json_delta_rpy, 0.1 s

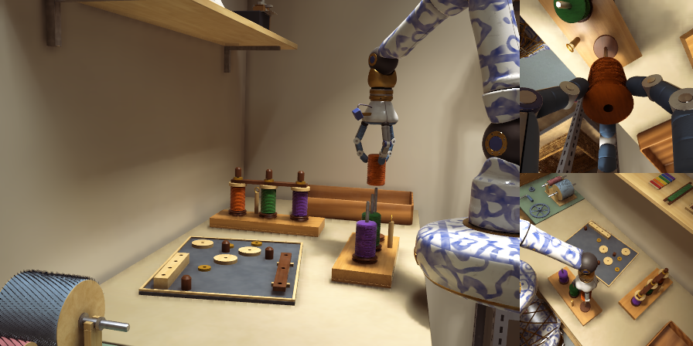R 332 -283 1037, 0 0 -100, 43 -90 0, 41, tips 0 -27 146, 26 15 147, -24 15 147. Base. Camera 258 1121 1189, 27 -95 -14, -96 -27 2

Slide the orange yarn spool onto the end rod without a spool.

{"arm": {"position": {"x": -0.8, "y": -0.3, "z": -2.3}, "rotation": {"roll": 0.2, "pitch": -0.2, "yaw": 0.0}, "grip": 0.18}}
